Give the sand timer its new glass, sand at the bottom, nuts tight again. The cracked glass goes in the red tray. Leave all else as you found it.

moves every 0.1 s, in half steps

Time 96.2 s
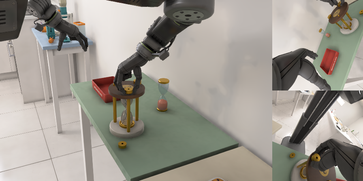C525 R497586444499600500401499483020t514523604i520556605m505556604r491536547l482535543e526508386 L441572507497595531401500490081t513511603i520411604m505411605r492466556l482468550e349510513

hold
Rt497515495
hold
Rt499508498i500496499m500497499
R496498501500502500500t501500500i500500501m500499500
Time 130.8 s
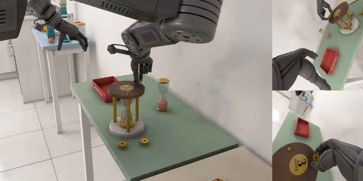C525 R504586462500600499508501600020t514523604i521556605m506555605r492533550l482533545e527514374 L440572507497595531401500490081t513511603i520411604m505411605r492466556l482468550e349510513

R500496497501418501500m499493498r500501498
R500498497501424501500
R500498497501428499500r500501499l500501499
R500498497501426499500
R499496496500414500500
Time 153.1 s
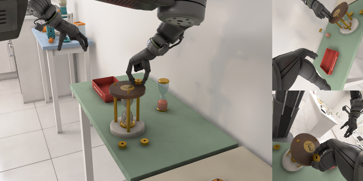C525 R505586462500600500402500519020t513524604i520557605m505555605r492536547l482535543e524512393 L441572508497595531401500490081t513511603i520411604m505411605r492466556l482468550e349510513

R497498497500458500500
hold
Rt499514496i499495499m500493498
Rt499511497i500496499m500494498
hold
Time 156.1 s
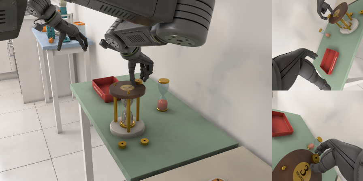C525 R505585462500600500564500576030t512518605i520560605m505561605r492534555l482533550e525519380 L440572507497595531401500490081t513511603i520411604m505411605r492466556l482468550e349510513

R499500496500496500500t500505499i500498500m500499500
Rt501510498i500496499m500496499r500500499l500500499
Rt502515496i499494498m500495498r500500497l501500498
R500498497500498500500t502516495i499493498m500493498
R500498500500496500500t501516495i499492498m500493498l501500498
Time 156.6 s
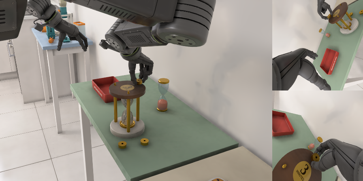C525 R504586462500600500563500578020t513524604i520557605m505557605r492534553l483533548e525519379 L440572507497595531401500490081t513511603i520411604m505411605r492466556l482468550e349510513

R500498500500490500500i499491498r500500498l500500498
R500498500500462500500r500500498l500500498
R501496499500430500500i499492498r500500498l500500498
R501496499500402500500e518444475
R501498499500392500500r500500498l500501498
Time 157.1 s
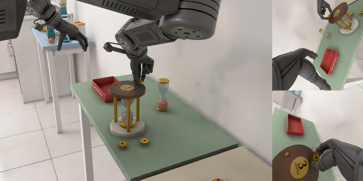C525 R505586462500600499528501596020t512524604i520557605m505556605r492534550l482533545e527514376 L440572507497595531401500490081t513511603i520411604m505411605r492466556l482468550e349510513

R501498499501400501500
R501498499501414501500
R499498499501430501500r500501499l500501499e505432537
R499498499500438500500e500448538
R497498497501440499500e498482527
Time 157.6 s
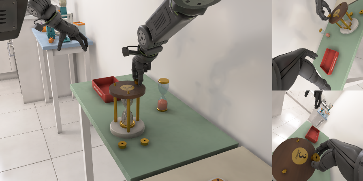C525 R505586462500600499471501596020t512524604i520557605m505556605r492534548l482535543e529500380 L440572507497595531401500490081t513511603i520411604m505411605r492466556l482468550e349510513

R497498497501436499500
R494498497500420500500r500501499
R494496497500402500500
R494496497500382503500
R496498498501372504500e474552569
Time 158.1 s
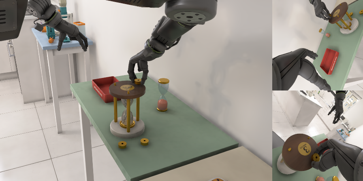C525 R505586462501600499420502560020t512524604i520557605m505556605r492535547l482535543e527508383 L441572507497595531401500490081t513511603i520411604m505411605r492466556l482468550e349510513

R496498498501372504500e469528590
R496498498503384503500
R497498497501420501500
R496498496500456500500
hold
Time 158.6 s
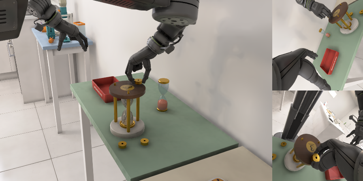C525 R505586462499600500400499501020t512523604i519556605m505556605r492535547l482535543e522513397 L441572508497595531401500490081t513511603i520411604m505411605r492466556l482468550e349510513

hold
hold
hold
Rt501508498i500496499m500497499
R497498494500508497500t500501500i500500501m500499500e503492497
R497498494500540497500t500499500i500501500m500501500
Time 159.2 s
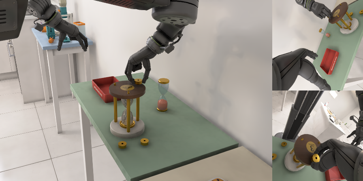C525 R504585462499600500400499502023t512521605i520556606m505556605r492535547l482535543e522512397 L440572508497595531401500490081t513511603i520411604m505411605r492466556l482468550e349510513

R497498494500576497500t500499500i500502500m500502500e524484441
R497498494500610497500t501500500i500503500m500503500
R497498494500630500500t501499500i500504500m500503500e529466417
R499498496503630500500t501495500i500505500m500505500r500499502l500500501
R500498497503622500500r500499505l500499504e516424471
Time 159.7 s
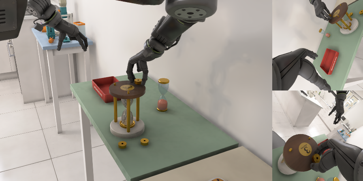C525 R504586462502600498431502572032t512517605i520562605m505561605r492535549l482535544e527507384 L440572507497595531401500490081t513511603i520411604m505411605r492466556l482468550e349510513

R501498499504602502500t500497500e508416500
R499496499504582502500l500499502e503434511 Le501500501
R493494498503570503500r500500502l500500501
R493494498503574503500l500500501
R499496499501590501500r500500503l501499503
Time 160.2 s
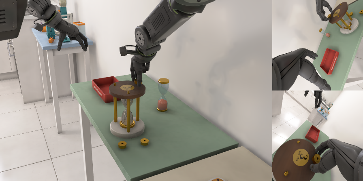C525 R503586462500600498482502598035t512515605i520563605m505562605r492534553l482533548e528499381 L440572508497595531401500490081t513511603i520411604m505411605r492466556l482468550e349510513

R506496497504612499500m500501501
R507496499503624497500l500500501e483590488
R504496502504628496500l500500501
R500496503503604497500
R499498501503566497500
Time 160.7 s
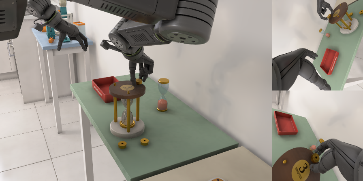C525 R504585462499600499558501581035t512515605i520563605m505563606r492534555l482533550e525517378 L440572507497595531401500490081t513511603i520411604m505411605r492466556l482468550e349510513

hold
hold
hold
hold
R499500499t500503500i500497500m500496500
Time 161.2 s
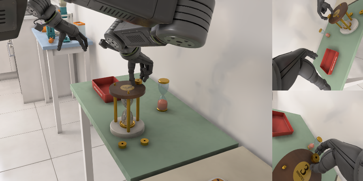C525 R504585462500600500564500576035t512515605i520563605m505563606r492534556l482533550e525519380 L440572507497595531401500490081t513511603i520411604m505411605r492466556l482468550e349510513

R500500500500498500500t500509500i500492500m500491500
Rt500503500i500499500m500498499
R499500499500496500500t501508498i500496499m500496498r500500499l500500499
Rt500504500i500495500m500495500r500499500
R500500497500496500500t500499500i500496500m500496500l500501500
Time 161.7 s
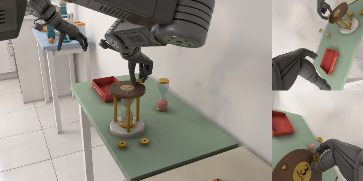C525 R504586462500600500563500578022t512522605i520556605m505557606r492534555l482533550e525519380 L440572507497595531401500490081t513511603i520411604m505411605r492466556l482468550e349510513

Rt500501500i500501500m500501500
R500500497500492500500t501509498i500498499m500498498r500500499l500500499
R499498496500464500500t501515496i499495499m500495498r500500497l500500498e509478486
R500496497500430500500t501516495i499494498m500494498l501500498
R501498499500402500500t501516495i499492498m500492498r500500497l501500498
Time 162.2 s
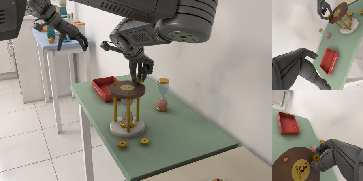C525 R504586462500600499543501590020t513524604i520556605m505557605r492533553l482533548e526516378 L440572507497595531401500490081t513511603i520411604m505411605r492466556l482468550e349510513

R503498497501392501500l501500498e517432489
R501498499501400501500r500500498l500500498
R501498499501414501500r500500498l500500498
R499498499501428501500
R499498499500436500500m500492497r500500498l500500498e499438548
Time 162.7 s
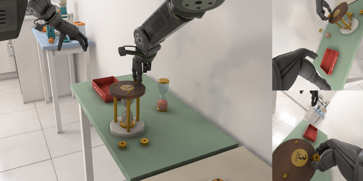C525 R504586462500600499479500598020t513524604i520556605m505556605r492533550l482533545e529502379 L441572507497595531401500490081t513511603i520411604m505411605r492466556l482468550e349510513

R499498499501440499500e498474527
R497498497501438499500
R497498497500422500500r499501499l500501499
R494496497499404501500
R494496497500384503500
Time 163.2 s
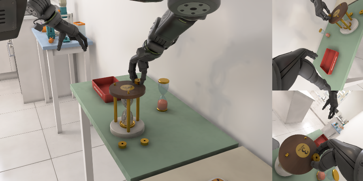C525 R505586462501600498432502574020t513524604i520556605m505556605r491534548l482534543e528505382 L440572507497595531401500490081t513511603i520411604m505411605r492466556l482468550e349510513

R497496497501374504500e476554564
R497498497503374503500t500515496r500501499l500501499e472528587
R497498497501382501500
R497498497501416501500
hold
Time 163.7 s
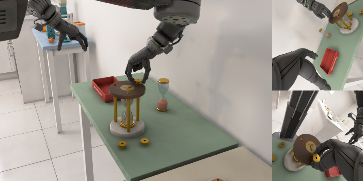C525 R504585462499600500400499505020t512523604i520555605m505556605r492535547l482535542e523512396 L440572508497595531401500490081t513511603i520411604m505411605r492466556l482468550e349510513

R499498496500482500500
Ri499494498r500501500
hold
hold
Rt501509498i499497499m500496499
R497498497500508500500t500501500i500499500m500499500
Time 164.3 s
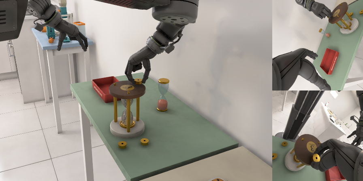C525 R504585462500600500400500500020t512522604i520555605m505556605r492536547l482535542e522512398 L440572508497595531401500490081t513511603i520411604m505411605r492466556l482468550e349510513

R497498497500534500500t500499500i500501500m500501500e510490479
R497498497500566500500t500499500i500502500m500502500
R499498496500596500500t500499500i500503500m500503500
R499496496500614500500t500498500i500503500m500503500
R499496496501622499500t501495500i500505500m500505500r500500501l500499501e524456430
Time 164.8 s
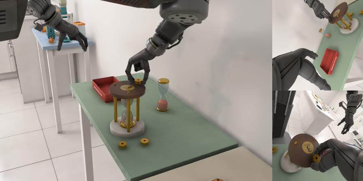C525 R504586462501600499411501545027t512519605i520558605m506559605r492536547l482535542e526509388 L440572507497595531401500490081t513511603i520411604m505411605r492466556l482468550e349510513

R499496496501622499500r500499503l500498504
R499498499503606500500r500499503l500499503e512428483
R497498500503588503500t500499500r500499505l500500504e504446502
R497498500504572504500i500501500l501499503e503476492
R496496498503564503500r500500503l501499503
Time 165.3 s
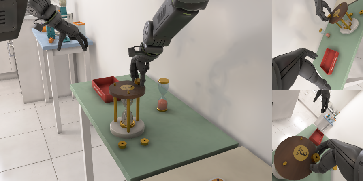C525 R505586462501600499463501593035t512515605i520563605m506563605r492534553l482533547e528498383 L440572508497595531401500490081t513511603i520411604m505411605r492466556l482468550e349510513

R497498497501568501500l501499502
R501496499501580499500r500500502
R504496499501598499500l500500501
R503496500503612497500
R501498501504614499500e481568515
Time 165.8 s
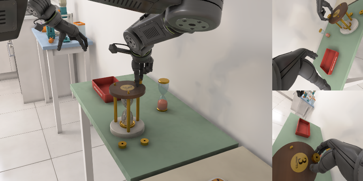C525 R504585461499600498521502598035t512515605i520563605m506563605r492534555l482533550e527512375 L440572507497595531401500490081t513511603i520411604m505411605r492466556l482468550e349510513

R499498501504606499500e482546539
R499498501503574497500
hold
hold
R499500496500504500500
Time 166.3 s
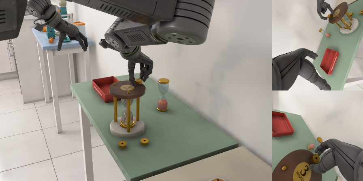C525 R504585462500600500564500577035t512515605i520563605m506563605r492534555l482533550e525518380 L440572508497595531401500490081t513511603i520411604m505411605r492466556l482468550e349510513

hold
hold
hold
R501500499t500507500i500495500m500495500
R501500499500498500500t500511500i500489500m500489500
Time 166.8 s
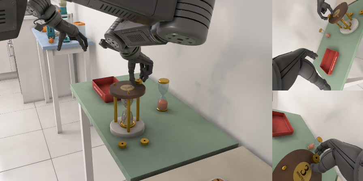C525 R504585462500600500565500576029t512519605i520560605m506560605r492534555l482533550e525518380 L440572507497595531401500490081t513511603i520411604m505411605r492466556l482468550e349510513

Rt500504499i500499500m500498500
R500500497500496500500t501509498i499497500m500496499r500500499l500500499
Rt501515495i499495498m499495497r500500497l501500498
R500498497500496500500t501516495i499493498m499493497
Rt501516496i499493498m500493498r500500498l501500498
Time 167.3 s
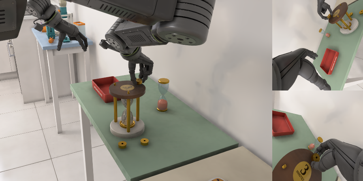C525 R504586462500600500563500578020t513524604i520557605m505556604r492534553l483533548e525518380 L440572507497595531401500490081t513511603i520411604m505411605r492466556l482468550e349510513

R500498500500492500500t501515496r500500498l500500498
R501496499500462500500r500500498l500500498
R501496499500428500500r500500498l500500498
R501496499500402500500e518444475
R501496499500392500500r500500498l500501498
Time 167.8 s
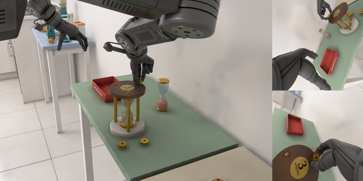C525 R505586462500600499528501596020t513523604i519557605m505555605r492534550l482533545e527514376 L440572507497595531401500490081t513511603i520411604m505411605r492466556l482468550e349510513

R501498499501400501500
R500498497503414500500
R499498499503428500500r500501499l500501499e503430541
R499498499503438500500e500444538
R497498497500442500500e498474530
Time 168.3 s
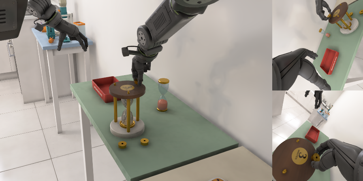C525 R505586462500600500471500596020t513524604i519557605m505556605r492535548l482534543e528500381 L441572507497595531401500490081t513511603i520411604m505411605r492466556l482468550e349510513

R497498497500438500500t500515495r499501499l500501499
R496496496500420500500
R494496497501402501500
R494496497501382504500e482568536
R496498498501372504500
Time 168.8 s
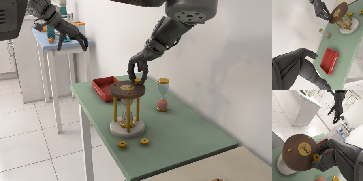C525 R505585462501600499420501560020t511524604i519557605m505557605r491536547l482535543e527508383 L441572507497595531401500490081t513511603i520411604m505411605r492466556l482468550e349510513

R496498498503372503500e471530588
R496498498501384501500
R497494497501418501500e476500573
R497492497
hold
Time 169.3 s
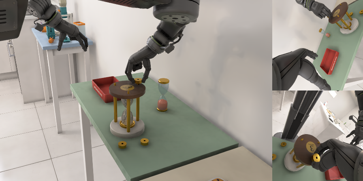C525 R504585462499600500400499501020t511524604i519556605m505556605r491536547l482535543e522511397 L441572508497595531401500490081t513511603i520411604m505411605r492466556l482468550e349510513

hold
R499498496500498497500t503515496
hold
hold
hold
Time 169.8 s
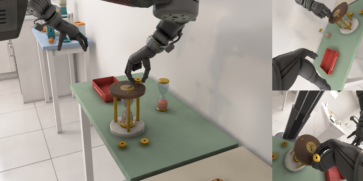C525 R504585462500600500400500500020t512523604i519556605m505556605r491536547l482535543e522511398 L440572508497595531401500490081t513511603i520411604m505411605r492466556l482468550e349510513

R497500497500502500500t501508498i500497499m500497498
R497502497500508500500t499500500i500501500m500501500
R497502497500536500500t500499500
R497500497499568499500t500499499i500502500m500502500
R497498497500598497500t500499499i500503500m500503500e527484427
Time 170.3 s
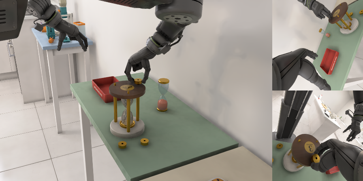C525 R504585462500600499403500523025t511520604i519558605m505557605r491536547l482535543e523511394 L440572508497595531401500490081t513511603i520411604m505411605r492466556l482468550e349510513

R499498496501616499500t500499500i500503500m500503500
R499498496501622499500t501495500i500504500m500505500r500500501l500499503e524456433
R502498496503620500500r500498505
R501498499504604502500t501497500l501498505
R500496500503586503500r500500502l500499503e504440504
